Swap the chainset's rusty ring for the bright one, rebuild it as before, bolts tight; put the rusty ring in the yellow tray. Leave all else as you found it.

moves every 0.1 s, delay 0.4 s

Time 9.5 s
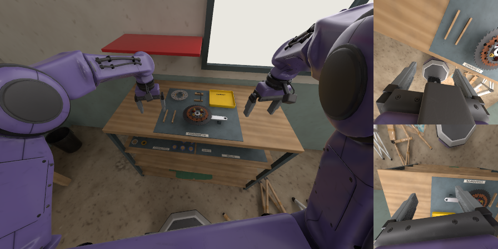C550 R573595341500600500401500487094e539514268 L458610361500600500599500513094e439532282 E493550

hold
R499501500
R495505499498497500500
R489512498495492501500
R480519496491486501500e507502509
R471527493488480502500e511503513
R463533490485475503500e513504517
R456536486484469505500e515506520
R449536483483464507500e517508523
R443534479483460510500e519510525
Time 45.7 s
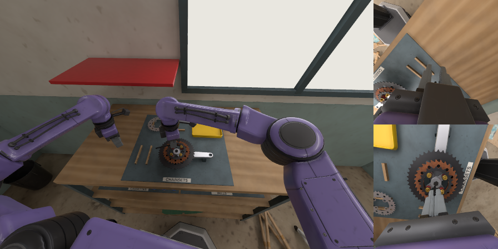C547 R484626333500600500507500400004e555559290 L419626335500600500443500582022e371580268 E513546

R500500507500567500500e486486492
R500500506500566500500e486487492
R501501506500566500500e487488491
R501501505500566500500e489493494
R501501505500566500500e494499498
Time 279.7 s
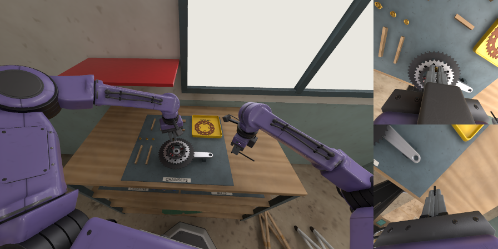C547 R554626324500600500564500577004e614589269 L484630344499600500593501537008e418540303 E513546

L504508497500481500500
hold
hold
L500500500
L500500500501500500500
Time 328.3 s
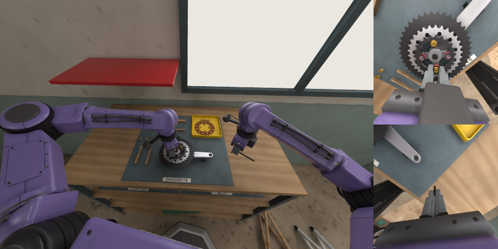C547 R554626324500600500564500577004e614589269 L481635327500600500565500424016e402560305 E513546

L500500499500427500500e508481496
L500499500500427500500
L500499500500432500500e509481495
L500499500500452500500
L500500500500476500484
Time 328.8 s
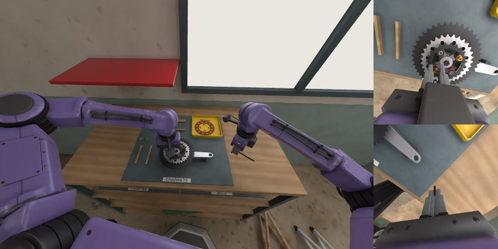C547 R554626324500600500564500577004e614589269 L481635327500600500599500514016e404553304 E513546

L500500500500494499500
L500500500500505499500
L500500500500526500500
L500500500500548500500e493515504
L500500500500564500500
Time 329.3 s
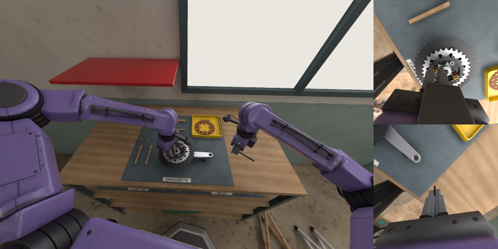C547 R554626324500600500564500577004e614589269 L481635327500600500553500585009e408546303 E513546

L500500500500570500500e490523506
L500500500500572500500
L500500500500573500500e490522504
L500500500500573500500
L499500500500573500500e493520503
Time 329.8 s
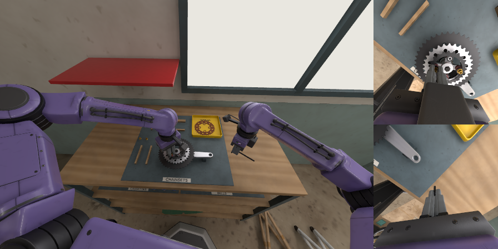C547 R554626324500600500564500577004e614589268 L481635327500600500591500541009e405552304 E513546

L499500500500572500500
L499500500500572500500e494518502
L499500500500573500500
L499500500500573500500e496518502
L499500500500573500500
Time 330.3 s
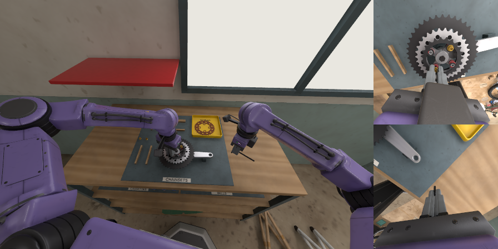C547 R554626324500600500564500577004e614589268 L481635327500600500576500436009e402561305 E513546

L499500501501572500500
L499500501501572500500e497516501
L499500501501573500500
L499500501500573500500
L499500501500573500500e499514501
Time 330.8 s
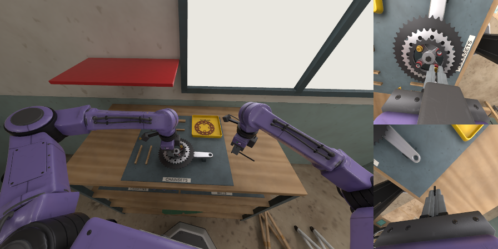C547 R554626324500600500564500577004e614589269 L481635327500600499475499403008e400568306 E513546

L499500501500573500500
L499500501501573500500e498515500
L499500501501573499500
L500500501500572499500e498516500
L500500501500572500500
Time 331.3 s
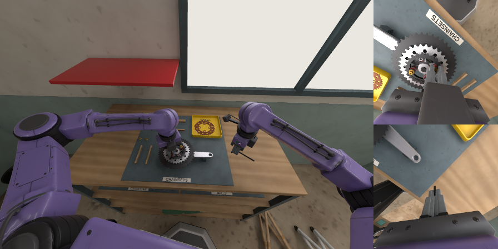C547 R554626324500600500564500577004e614589269 L481635327500600499402500481008e399574307 E513546

L500500501500572500500e500516500
L500500501501573500500
L500500501500569500500
L500500501500548500500
L500500501500524500500
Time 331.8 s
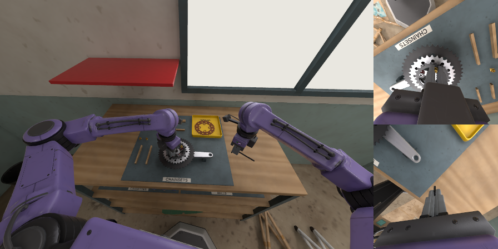C547 R554626324500600500564500577004e614589269 L481635327500600500440500580008e399581307 E513546

hold
hold
hold
L500500501500475500510e499498500
L500500501500450500507
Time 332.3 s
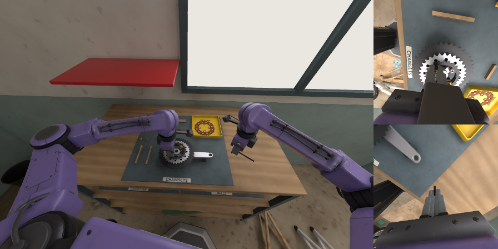C547 R554626324500600500564500577004e614589269 L481635327500600500512500599008e399584307 E513546

L500500500500432500500e499489500
L500499499500428500500
L501500499500427500500e500487500
L500500499500427500500
L500500500500427500500e501489500
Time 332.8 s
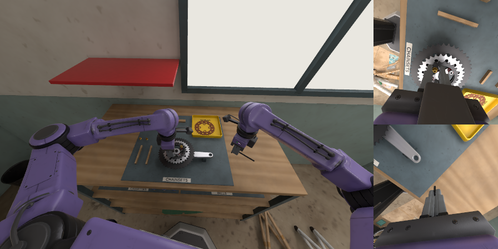C547 R554626324500600500564500577004e614589268 L481635327500600500476500597015e399581307 E513546

L500500500500427500500
L500500500500427500500
L500500500500428500500e503486500
L500499500500428500500
L500499500500428500500e501487499
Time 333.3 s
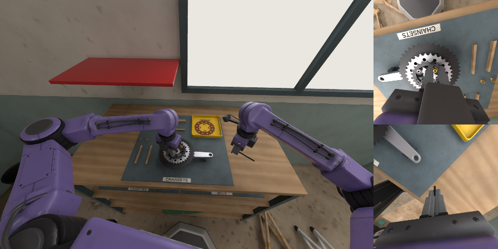C547 R554626324500600500564500577004e614589268 L481635327500600500402500520015e399576307 E513546

L500499500500427500500
L500500499499427500500e503485499
L500500500499427500500e503486499
L500500500500427500500
L500500500500427500500e505486499
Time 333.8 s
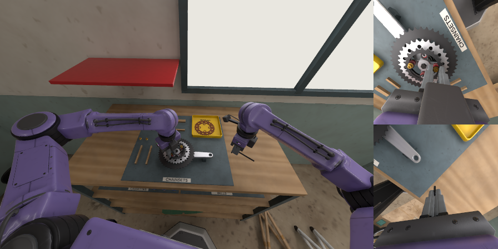C547 R554626324500600500564500577004e614589269 L480635327500600500439501421015e400569306 E513546

L500499500500428500500
L500499500500428500500e505484498
L500499500500427500500
L500500500500427500500e506483498
L500500500500427500500
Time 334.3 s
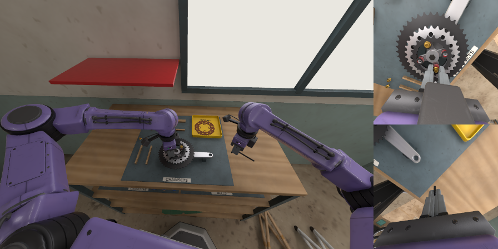C547 R554626324500600500564500577004e614589269 L481635327500600500546500411015e401562306 E513546

L500500500500427500500e507482497
L500500500500428500500
L500499499500428499500e508481495
L500499500500432499500
L500499499500452500500
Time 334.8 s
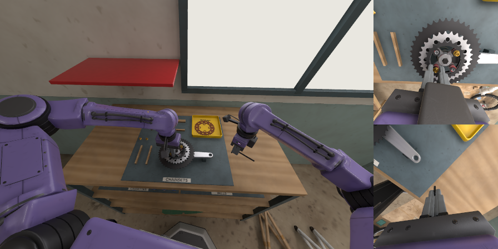C547 R554626324500600500564500577004e614589269 L481635327500600500600500503015e404554304 E513546

L500500500500476500485
hold
L500500500500505500500e497505501
L500500500500526500500e494512503
L500500500500548500500
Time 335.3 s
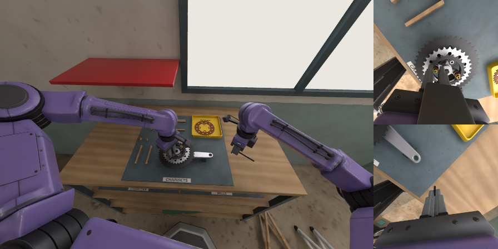C547 R554626324500600500564500577004e614589269 L481635327500600500555500583015e408546303 E513546

L500500500500564500500e490521505
L500500500500570500500
L500500500500572500500e490521504
L500500500500573500500
L500500500500573500500e493522504
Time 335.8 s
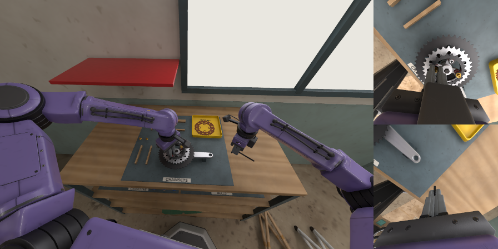C547 R554626324500600500564500577004e614589268 L481635327500600500580500560009e406551304 E513546

L499500500500573500500
L499500500500572500500
L499500500500572500500e495517502
L499500500500573500500
L499500500500573500500e496518502
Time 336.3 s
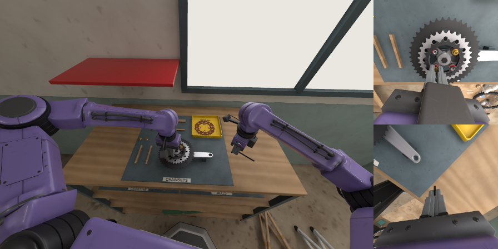C547 R554626324500600500564500577004e614589268 L481635327500600500589500454008e402560305 E513546

L499500500500573500500
L499500501500572500500e496515501
L499500501501573500500
L499500501501573500500e498515501
L499500501501573500500
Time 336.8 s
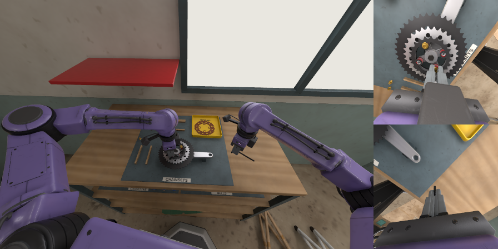C547 R554626324500600500564500577004e614589269 L481635327500600500497500400008e400567306 E513546

L500500500500573500500e499515501
L500501499500573500500
L500501499500573500500e500516501
L499501499500573500500
L499501500500573500500e499517501
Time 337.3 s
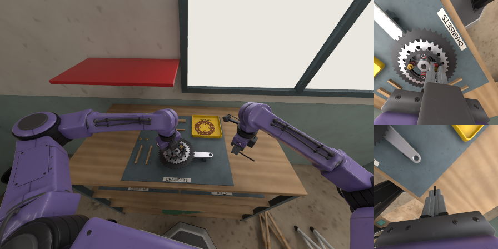C547 R554626324500600500564500577004e614589268 L481635327500600500409500459009e399573306 E513546

L499501500500573500500
L499501500500573500500
L499501500500573500500e501514500
L499501501500570500500
L499501501500549500500
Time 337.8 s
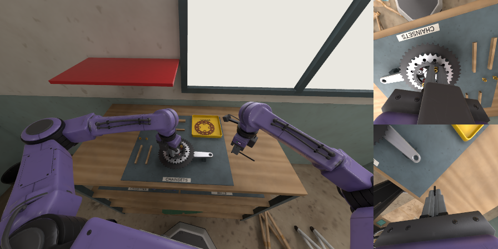C547 R554626324500600500564500577004e614589269 L481635327500600500417500555009e399578307 E513546

hold
L500501501500507500500
hold
hold
L500501501500475500510e500498500
